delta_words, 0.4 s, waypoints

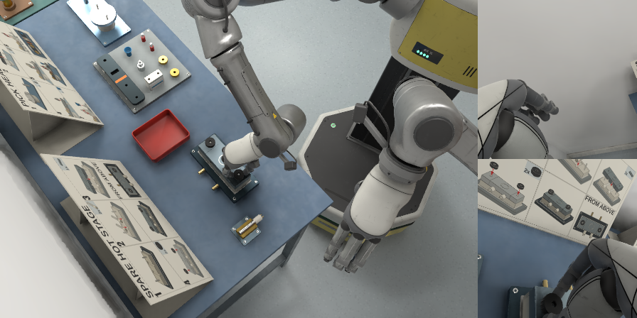R 33 1204 487, 0 100 0, -98 0 -19, 10, tips 16 33 134, 16 70 135, 7 48 67, -11 46 60. L 203 788 226, 0 100 0, 48 0 88, 104, tips 9 10 133, 25 -112 135, 7 -113 135, -11 -113 131. Camera 1280, 2 92 40, 100 -3 0

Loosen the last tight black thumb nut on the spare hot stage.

R up 2 near 2 tipaway 0 open 2t500499500i500501500m500500500r500499500 L near 1 tipaway 0
